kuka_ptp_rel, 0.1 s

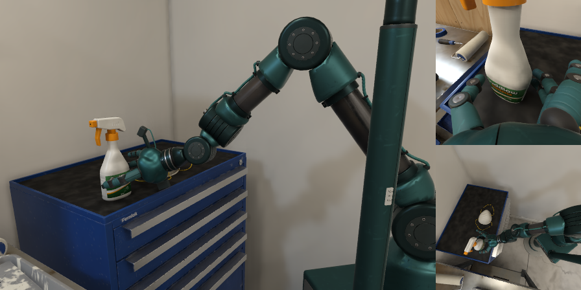R joints -58 30 112 -14 -31 78, 357 663 166, 32 88 -34, 94 -34 0, 90, tips 0 -55 145, 35 101 130, 12 53 147, -12 52 147, -35 102 130. Camera -549 557 474, 95 -18 -25, -19 -98 -1

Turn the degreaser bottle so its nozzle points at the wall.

PTP_REL {A1 2.43, A2 1.02, A3 -1.50, A4 -6.00, A5 2.86, A6 -4.64}
GRIP(87.8)
SET_thumb({thumb_x 0.0, thumb_y 2.3, thumb_z 0.6})
SET_middle({middle_x 0.0, middle_y -2.6, middle_z 0.3})
SET_ring({ring_x 0.0, ring_y -1.5, ring_z -0.3})
